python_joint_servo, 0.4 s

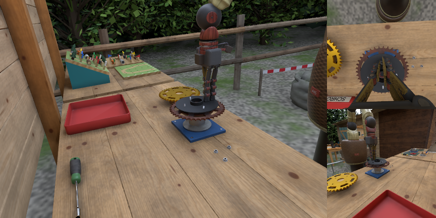R joints -9 30 35 79 0 36 -18, 638 93 126, 0 0 -100, -45 89 0, 7. Torso joints 393. Base. Camera 711 878 435, 12 -90 -41, -99 -9 -8
arm.servo_j([-0.152, 0.520, 0.610, 1.383, 0.002, 0.620, -0.320])
arm.gripper.move(0.007)
torso.move(0.393)
base.move(0.000, 0.000, 0.000)

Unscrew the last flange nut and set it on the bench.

arm.servo_j([-0.154, 0.557, 0.615, 1.361, 0.000, 0.602, -0.413])
arm.gripper.move(0.000)
